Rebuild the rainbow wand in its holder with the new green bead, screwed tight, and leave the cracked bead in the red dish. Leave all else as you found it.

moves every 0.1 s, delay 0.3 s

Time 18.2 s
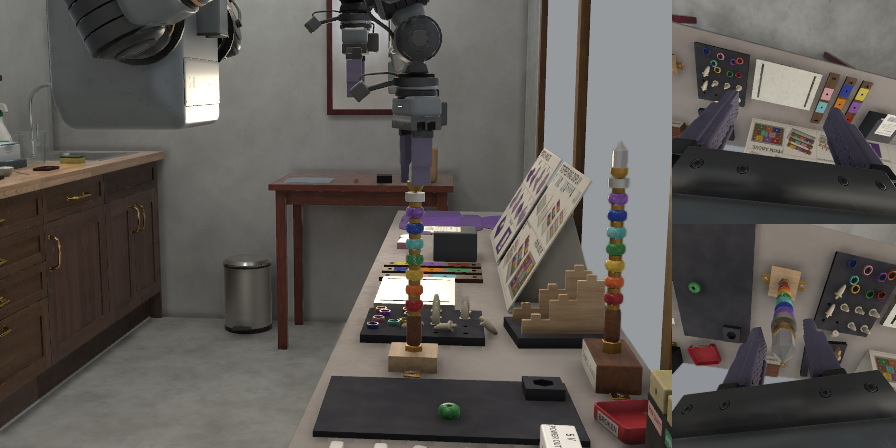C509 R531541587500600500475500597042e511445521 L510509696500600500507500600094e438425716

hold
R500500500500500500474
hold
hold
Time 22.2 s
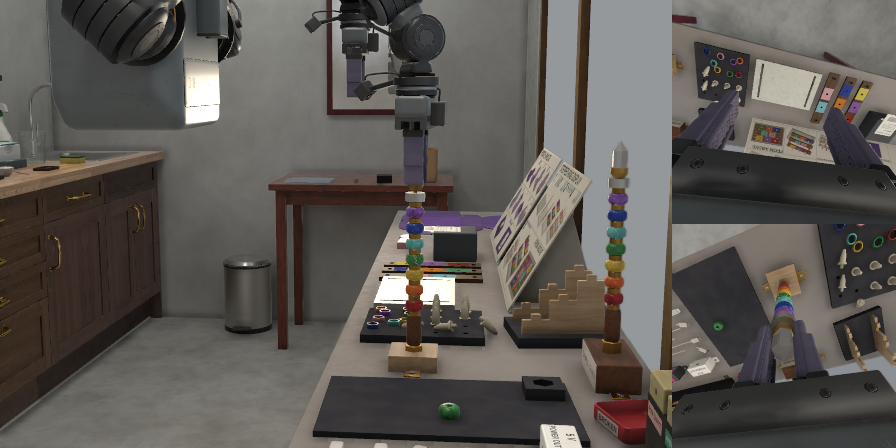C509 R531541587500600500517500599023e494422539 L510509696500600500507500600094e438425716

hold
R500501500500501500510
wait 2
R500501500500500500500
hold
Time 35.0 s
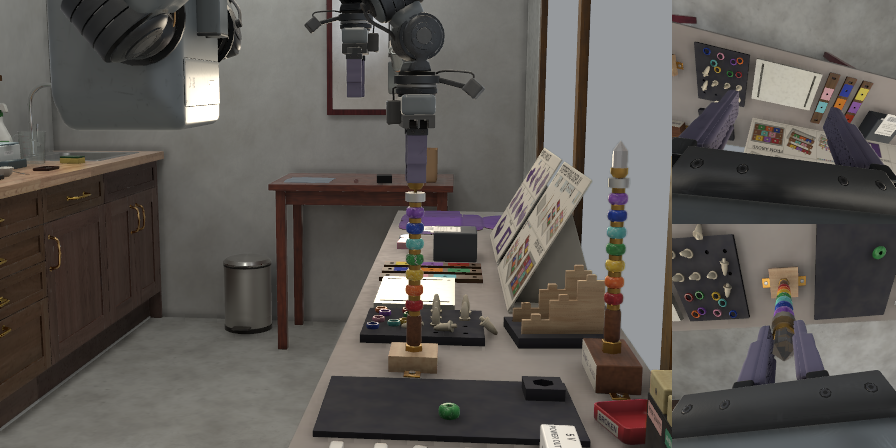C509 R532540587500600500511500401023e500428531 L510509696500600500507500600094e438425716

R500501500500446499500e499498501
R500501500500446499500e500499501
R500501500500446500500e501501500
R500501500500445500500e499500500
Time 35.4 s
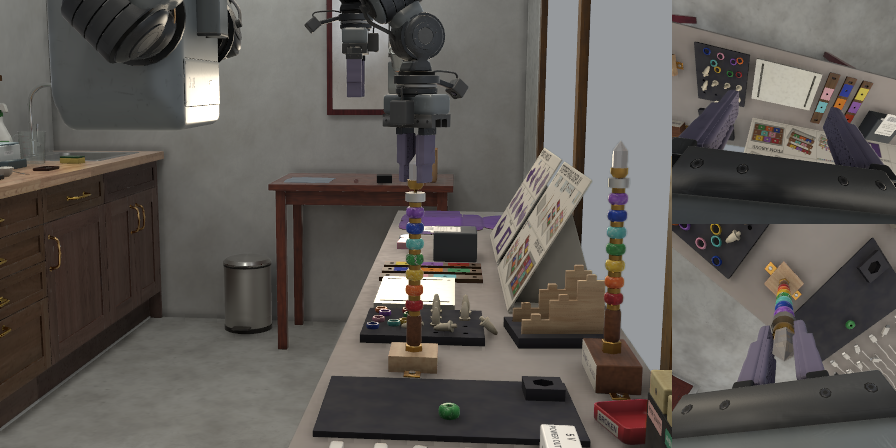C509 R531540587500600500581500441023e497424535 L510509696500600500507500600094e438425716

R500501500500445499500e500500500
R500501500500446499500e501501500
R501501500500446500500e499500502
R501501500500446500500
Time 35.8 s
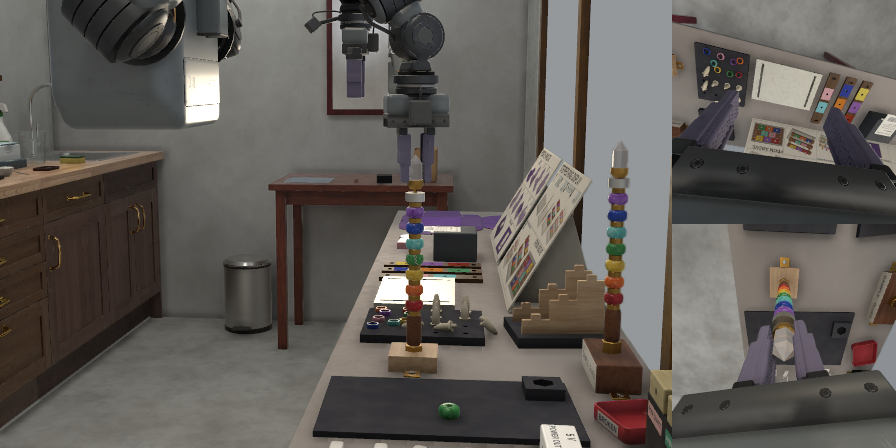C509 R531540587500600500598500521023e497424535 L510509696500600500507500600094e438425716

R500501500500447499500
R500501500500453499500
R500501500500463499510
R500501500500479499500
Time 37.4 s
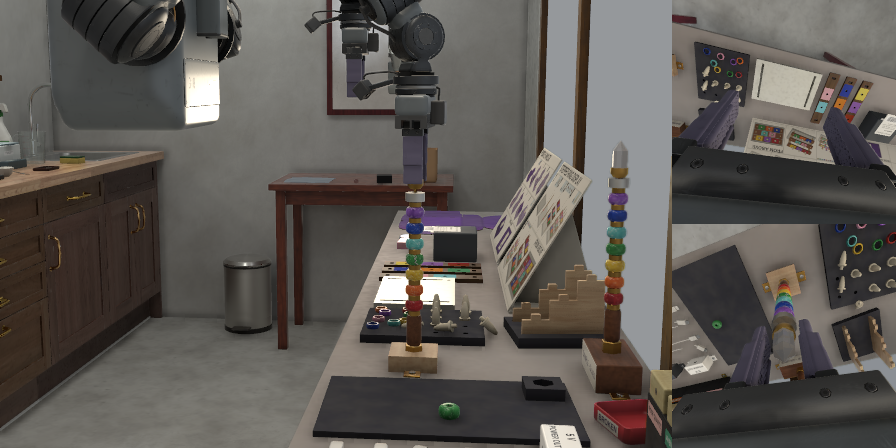C509 R531540587500600500532500595033e494422538 L510509696500600500507500600094e438425716

R500500501500554500500
R500500500500554500500
R500500499500554500500
R500500500500554499500e508511491
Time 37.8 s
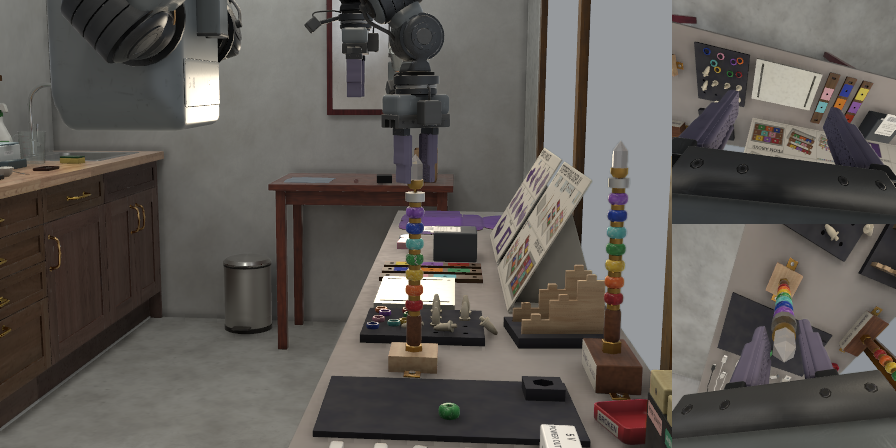C509 R531540587500600500591500541033e499426533 L510508696500600500507500600094e438425716

R500500500500554500500
R500500500500554500500
R501500500500554500500e507512493
R500500501501554500500
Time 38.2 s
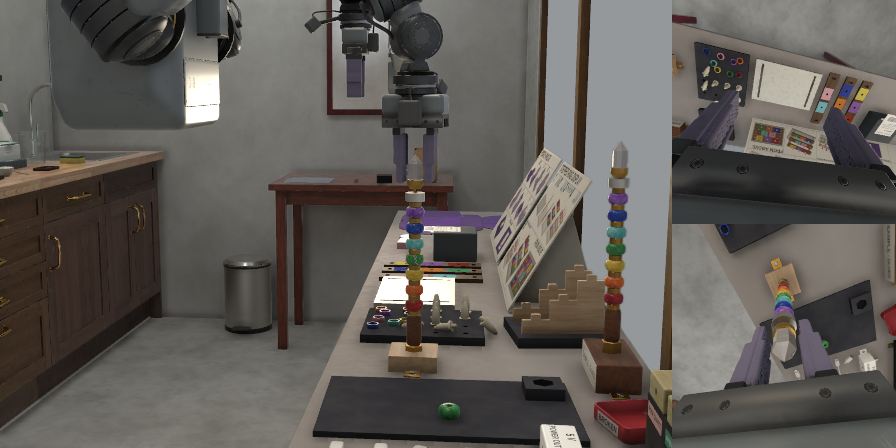C509 R531540587500600500592499460033e503431528 L510509696500600500507500600094e438425716

R500500500500554500500
R500501500500554500500e507512495
R500501500500554500500
R500500500500555500500
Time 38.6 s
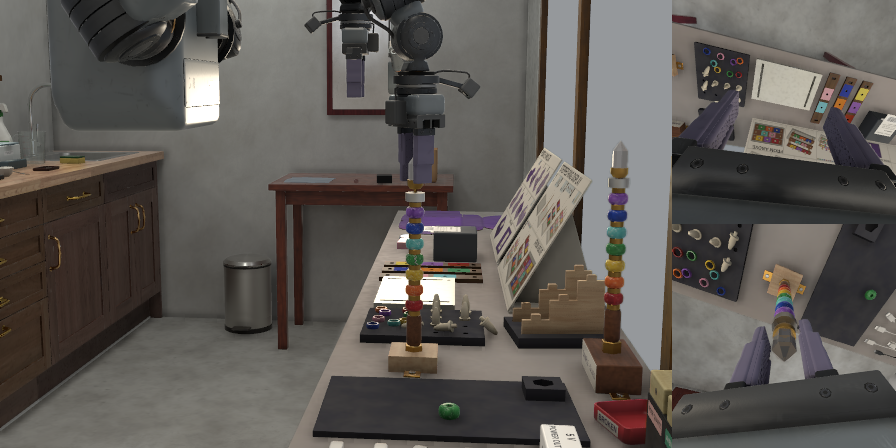C509 R532540587500600500531500405033e507437524 L510509696500600500507500600094e438425716

R500500500500554500500
R500500500500554500500e504511496
R500500500500554500500
R500500500500554500500e501502499
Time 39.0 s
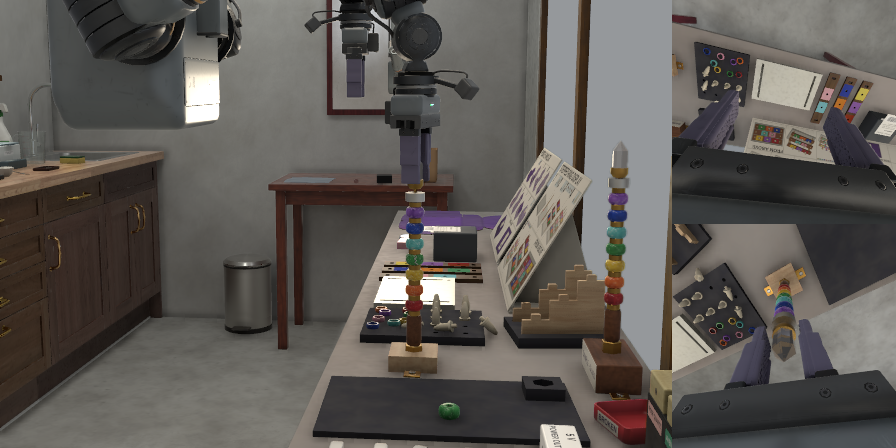C509 R532540587500600500450500413033e510443521 L510509696500600500507500600094e438425716

R500500500500554500500e500499500
R499500500500554500500e500499500
R499500500501555500500e499498500
R500500500501555500500e500501499
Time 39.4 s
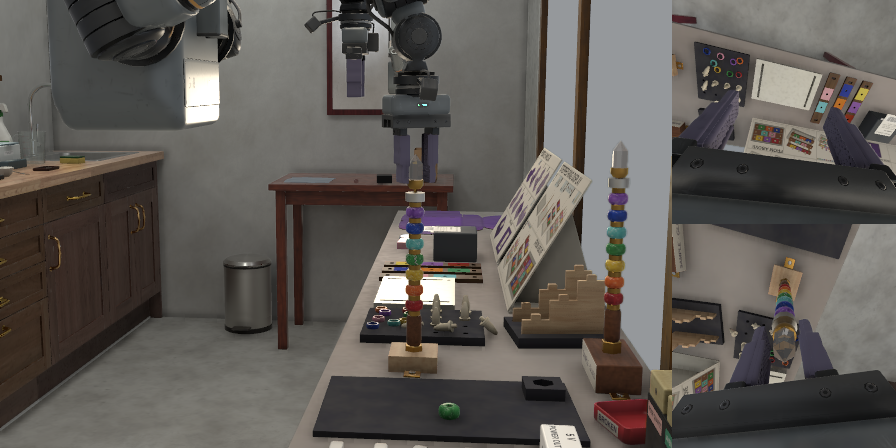C509 R532540587501600500402501478033e511447520 L510508696500600500507500600094e438425716

R500500500500554500500e500500500
R500500500500553500500
R500500500500548500500e503507498
R500500500501540500500
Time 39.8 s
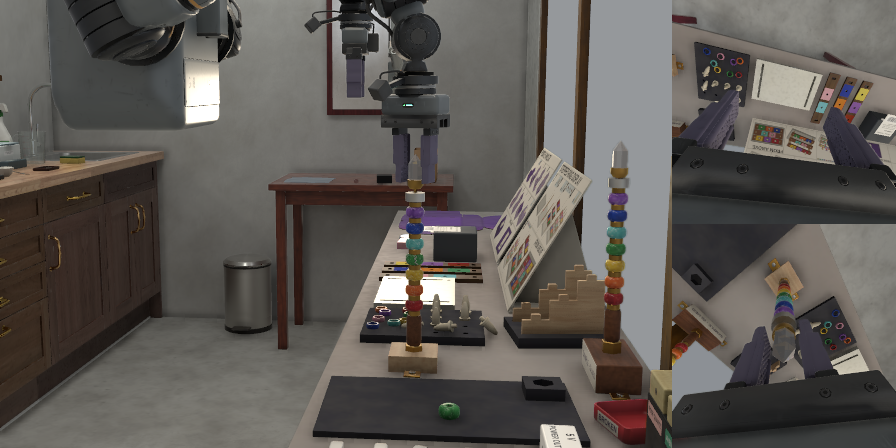C509 R531540587501600500419500559033e511447520 L510509696500600500507500600094e438425716

R500500500501523500500
R500500500500507500500
hold
R500500500500500500467
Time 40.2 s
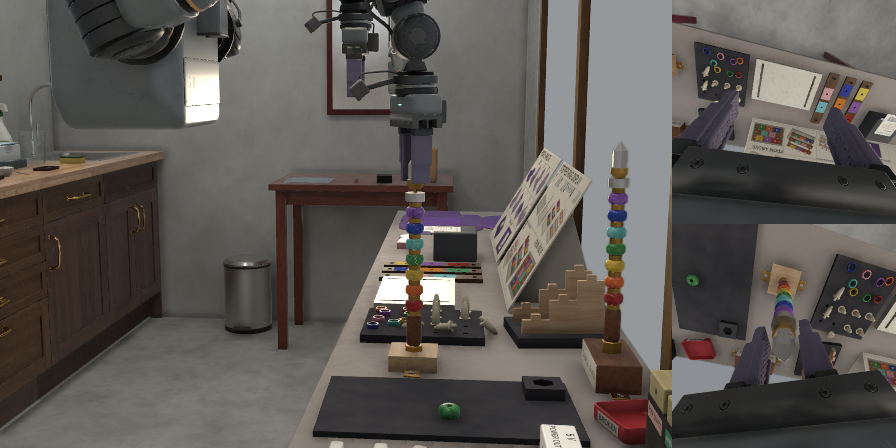C509 R531540587501600500472500596033e512449519 L510509696500600500507500600094e438425716

hold
hold
hold
hold
hold
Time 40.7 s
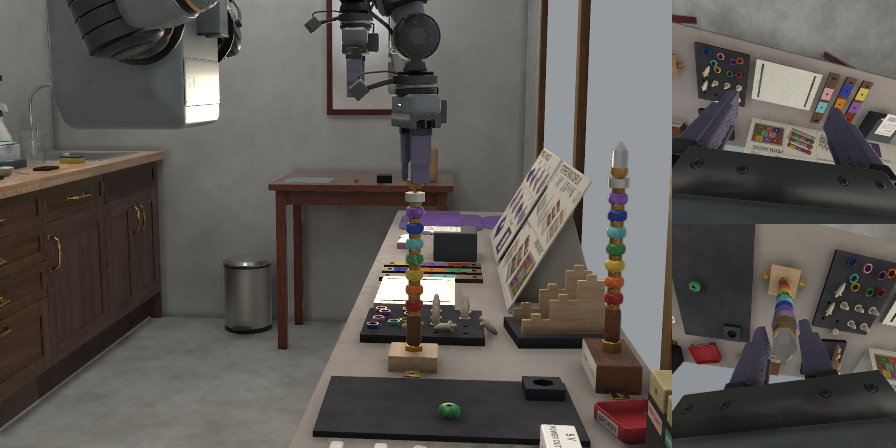C509 R531540587501600500475500597033e512450519 L510509696500600500507500600094e438425716

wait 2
R500500500500483500500
R500500500500465500500e497492504
R500500500499454500500
R500500500499448500500e495487506
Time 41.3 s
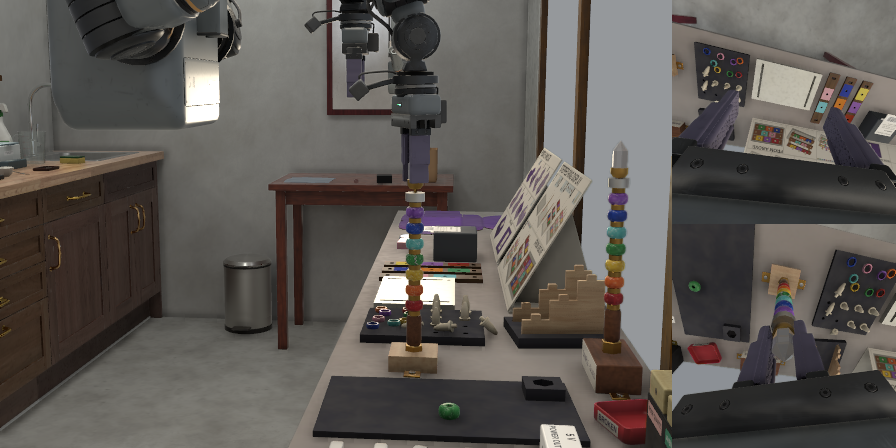C509 R531540587501600500475500597023e512450519 L510509696500600500507500600094e438425716

R500500500499446500500
R500501500499446500500e494486506
R500501500499446500500
R500501500499446499500
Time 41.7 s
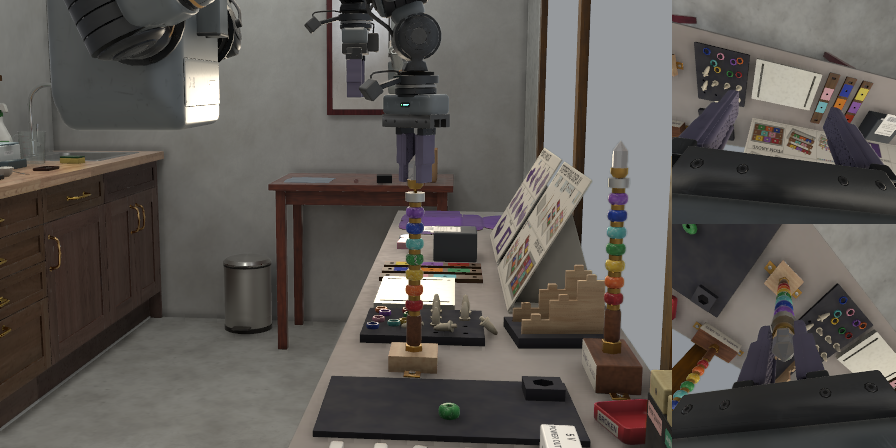C509 R531540587500600500421500561023e511446520 L510509696500600500507500600094e438425716

R500501500499446499500e493486507
R500501499500445499500
R500501499500446499500e492485508
R500501500499446499500
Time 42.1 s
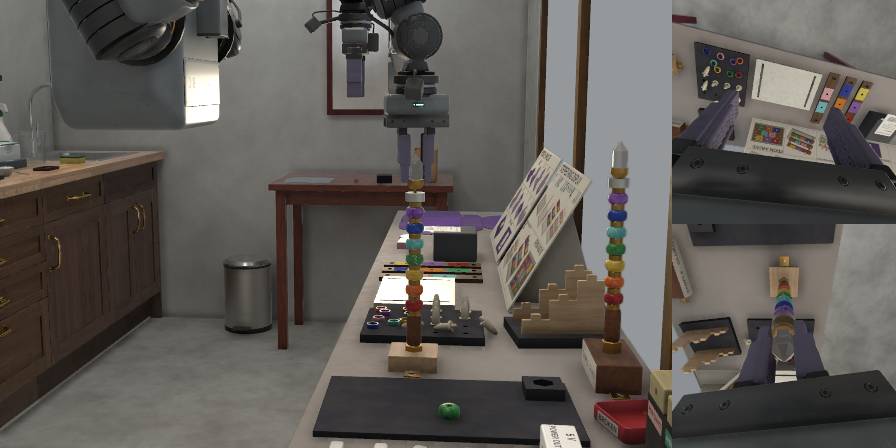C509 R531540588500600500402500482023e508440523 L510509696500600500507500600094e438425716

R500501501500446499500
R500501500500445499500
R500501500500445499500e490486511
R500501500500446499500
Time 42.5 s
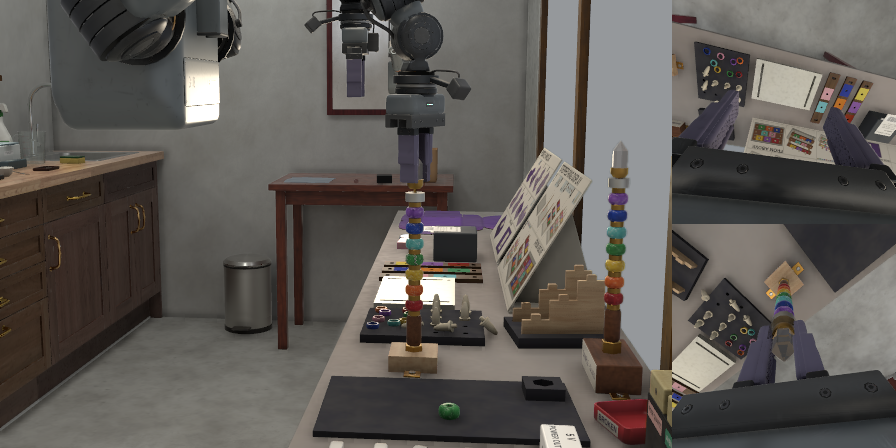C509 R531540587500600500447500415023e505434526 L510508696500600500507500600094e438425716

R500501500500446499500
R500501500500446500500
R500501500500446500500e489488514
R500501500500445499500e492491511
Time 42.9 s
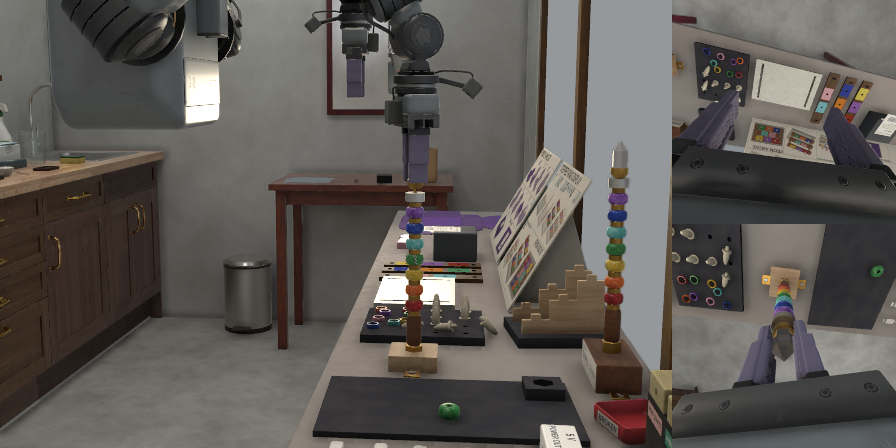C509 R531540587500600500528500404023e501428530 L510509696500600500507500600094e438425716

R500501500500445499500e496497505
R500501500500446500500e500501501
R500501500500446499500e502503498
R500501501500446499500e501501500
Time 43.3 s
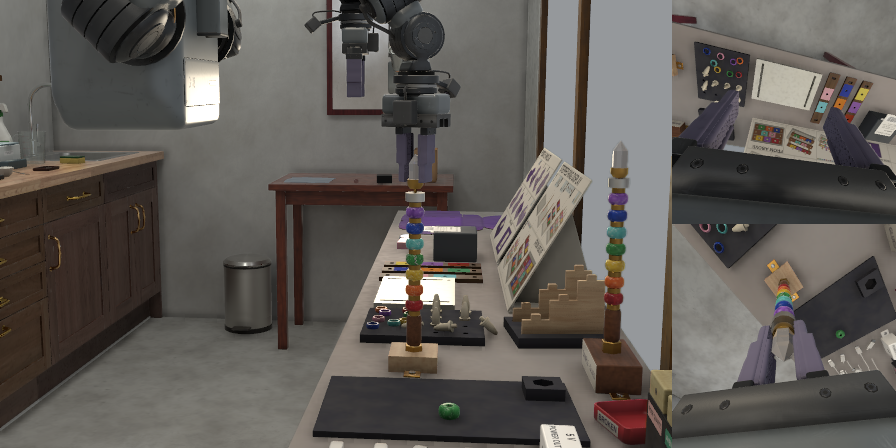C509 R531540587500600500590500457023e497424535 L510508696500600500507500600094e438425716

R501501501500446500500e501501500
R501501500500446499500e500500501
R500501500500446499500e500500500
R500501500500447499500
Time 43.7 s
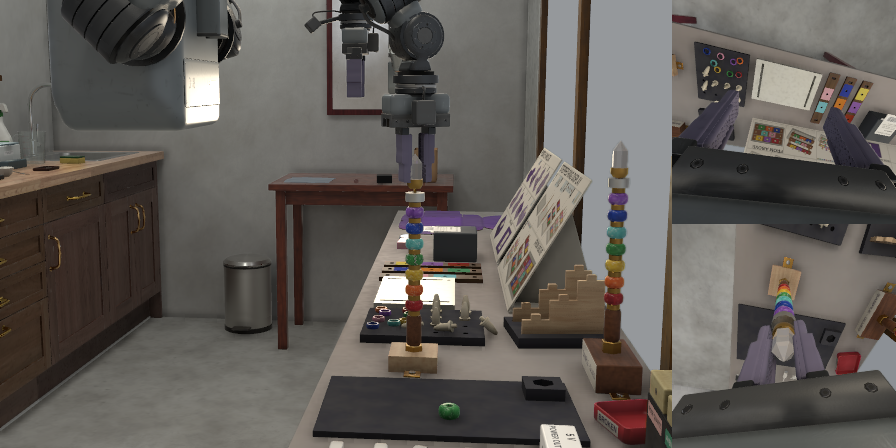C509 R531540587500600500593500538023e496424535 L510509696500600500507500600094e438425716

R500501501500452499500
R500501501500460499500
R500501500500476500500
hold
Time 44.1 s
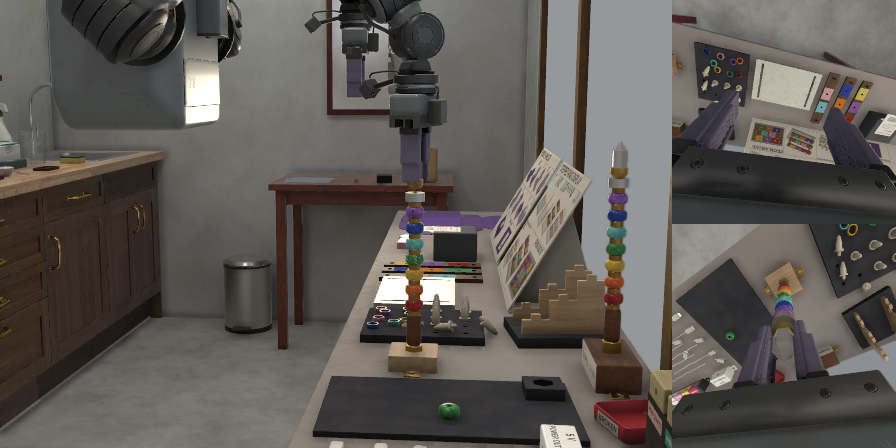C509 R531540587500600500535500594023e496423536 L510509696500600500507500600094e438425716

hold
hold
R500501501500500499510
hold
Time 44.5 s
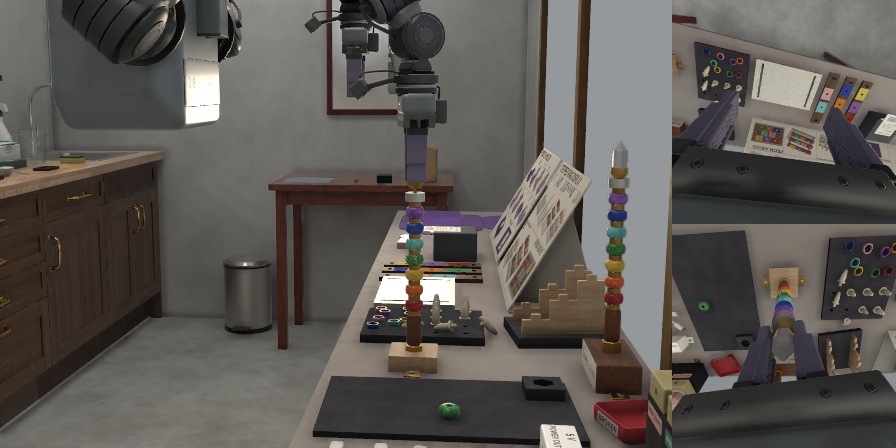C509 R531540587500600500497500600023e494421539 L510509696500600500507500600094e438425716

hold
R500501500500501500500
hold
hold
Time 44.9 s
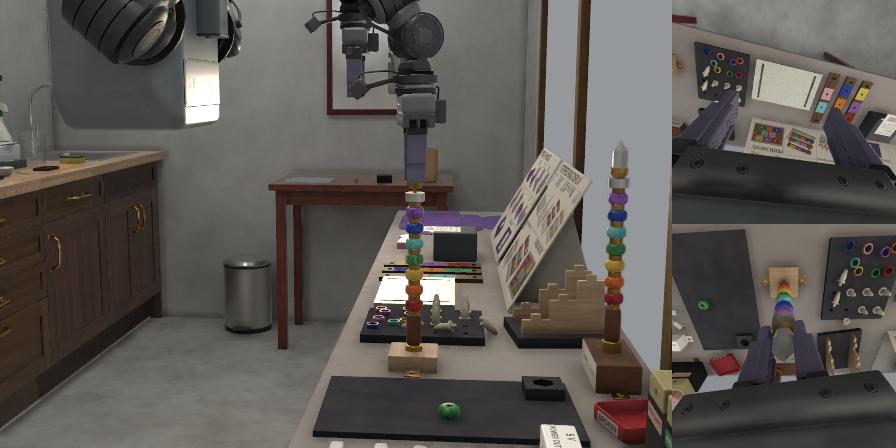C509 R531540587501600500496500600025e493421539 L510509696500600500507500600094e438425716

R501500501500509500500
R501500500500526500500
R500500500501540500500
R500500500501549500500
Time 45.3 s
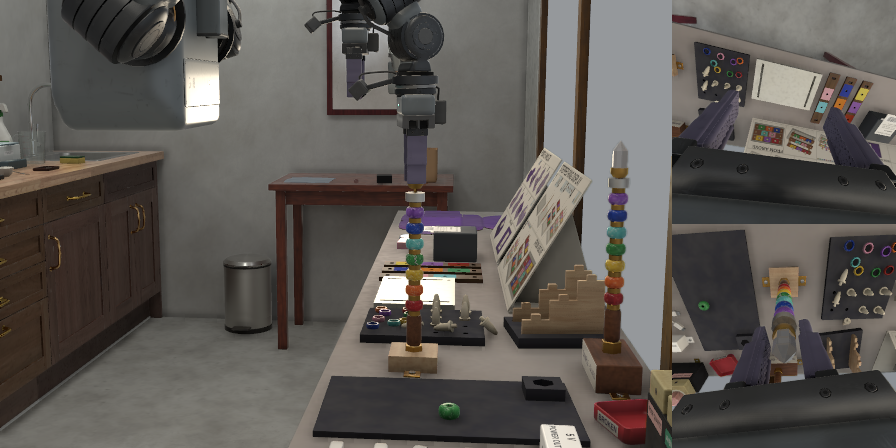C509 R531540587500600500499500600033e494421539 L510509696500600500507500600094e438425716

R500500500500553500500
R500500500500554500500
R500500500500554500500
R500500500500554500500e508510491
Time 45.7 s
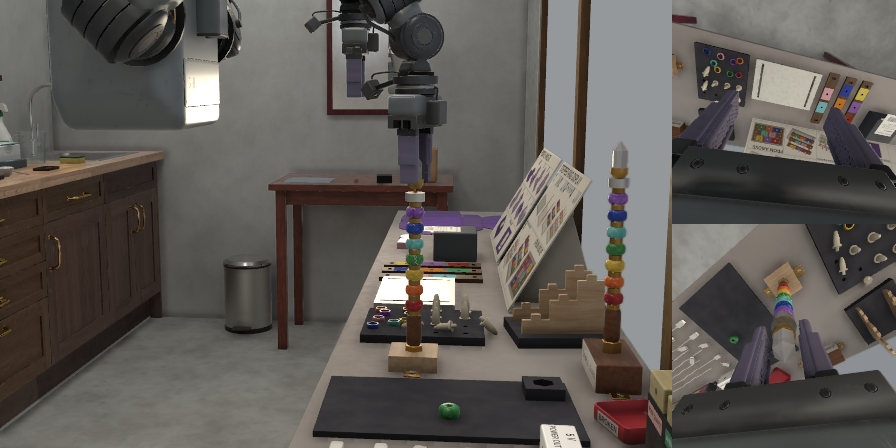C509 R531540587500600500559500581033e497424534 L510509696500600500507500600094e438425716

R500500500500554500500
R500500500500554500500
R500500500500554500500
R500500500501554500500e507511492
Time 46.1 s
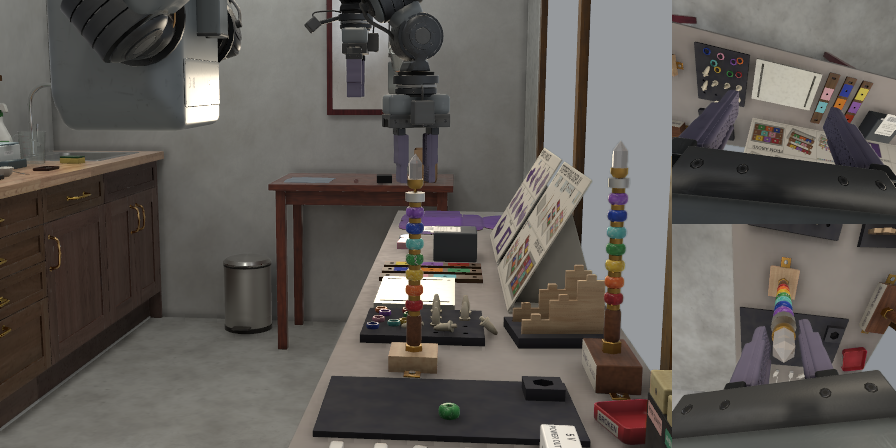C509 R531540587501600500599499511033e502429529 L510508696500600500507500600094e438425716

R500500500500555500500
R500500500500555500500
R500500500500554500500
R500500500500554500500
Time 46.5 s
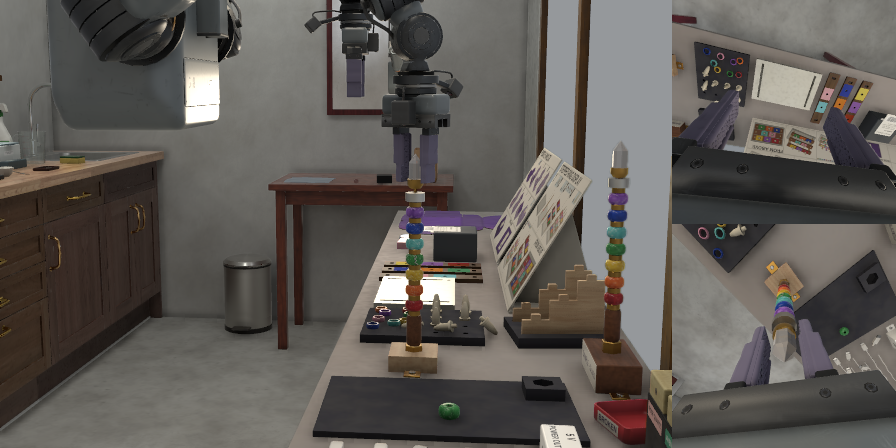C509 R531540587500600500575500433033e505435525 L510508696500600500507500600094e438425716

R500500500500554500500e505511495
R500500500500554500500
R500500500500554500500
R500500500501554500500
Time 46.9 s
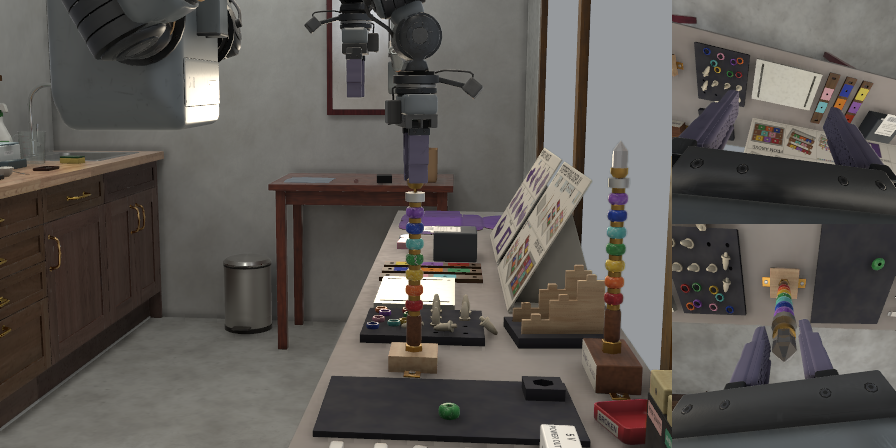C509 R531540587500600500500500400033e509441522 L510509696500600500507500600094e438425716

R500500500500554500500e501502499
R500500500500554500500e499497502
R500500501500554500500e500499501
R500500500500554500500e500499500
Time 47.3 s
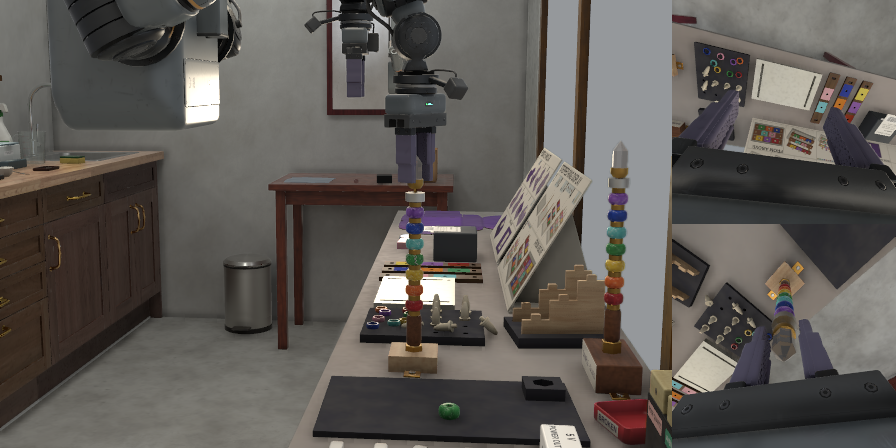C509 R532540587500600500426501433033e511447520 L510509696500600500507500600094e438425716

R500500500500554500500e501502499
R500500500500555500500e499499500
R500500500501555500500e500501499
R500500500501554500500
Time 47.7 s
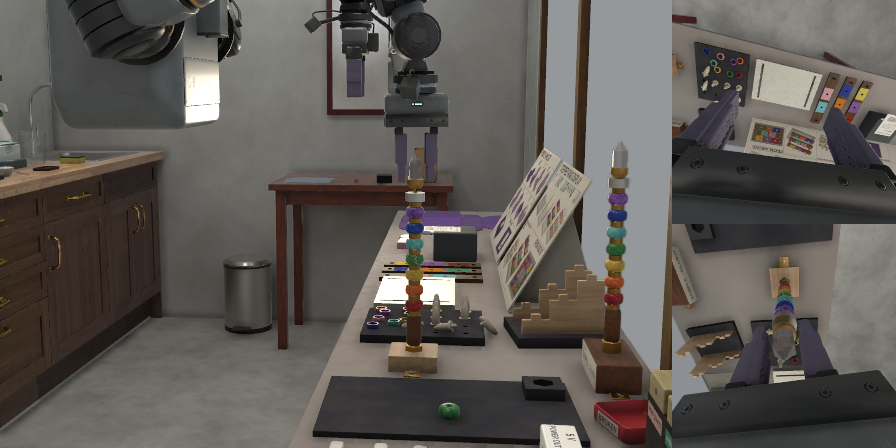C509 R532540587501600500400501510033e511446520 L510508696500600500507500600094e438425716

R500500500500550500500e500500500
R499500500500545500500
R499500500500532500500e501502499
R500500500500515501500
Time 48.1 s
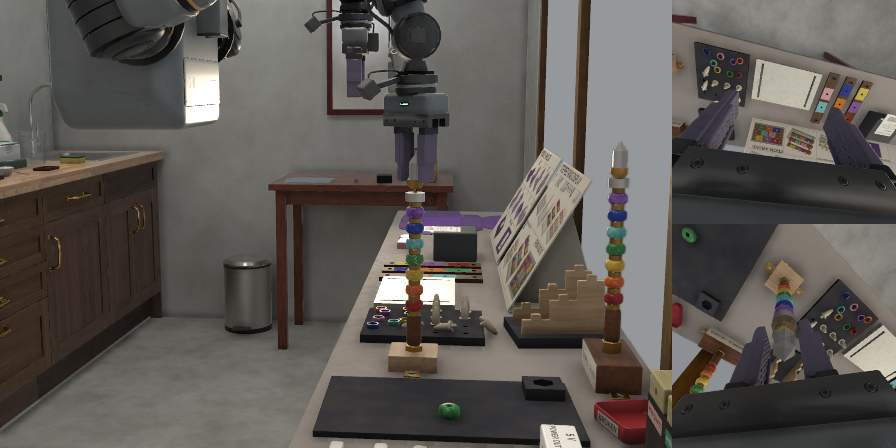C509 R532540587501600500440500580033e512448519 L510509696500600500507500600094e438425716

hold
hold
R500500500500500500467
hold
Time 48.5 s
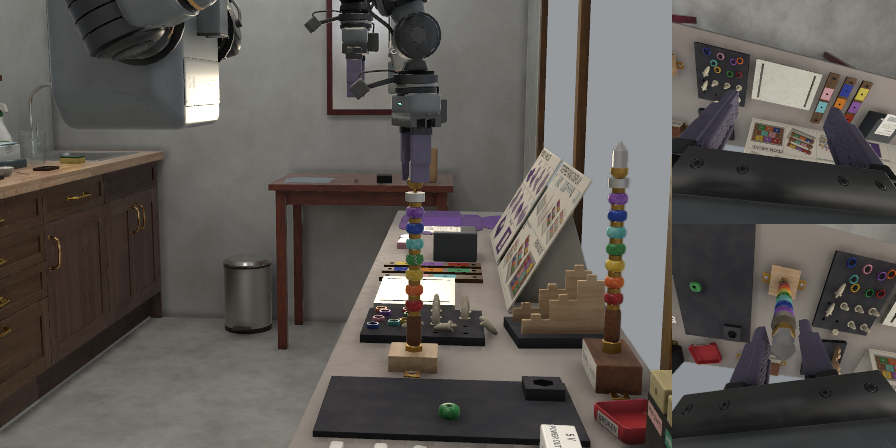C509 R531540587500600500475500597033e512448520 L510508696500600500507500600094e438425716

hold
hold
hold
hold
hold
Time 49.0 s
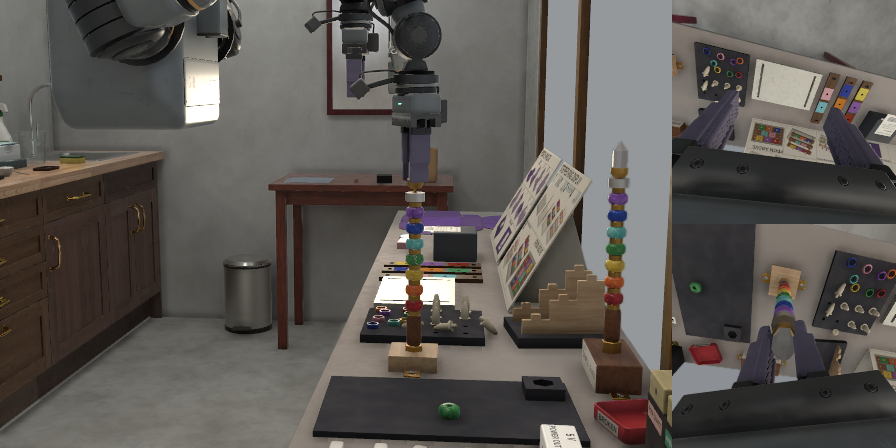C509 R531540587500600500475500597024e512448520 L510509696500600500507500600094e438425716

hold
R500500500500482500500
R500500500500464500500e496491501
R500500500500455500500
R500500500500449500500e495487504
R500500500500446500500
R500500500500446499500
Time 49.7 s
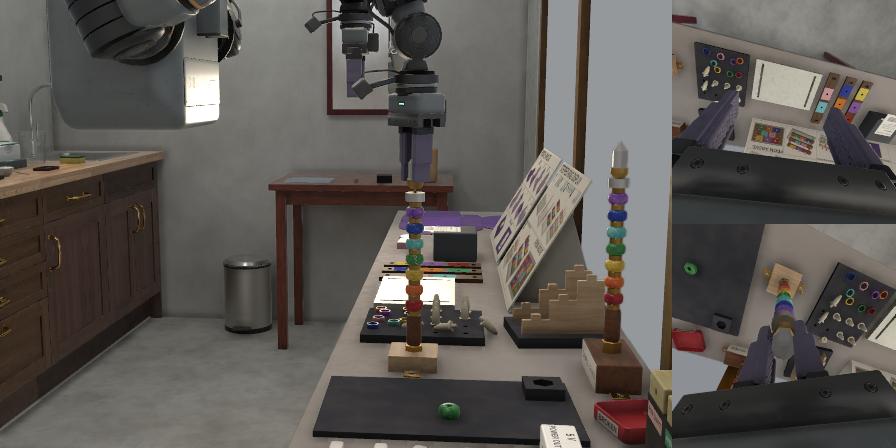C509 R531540587500600500450500587023e511446520 L510509696500600500507500600094e438425716

R500500500500446499500e493486506
R500500500500445500500
R500500500500445500500
R500500500500446499500e492486508
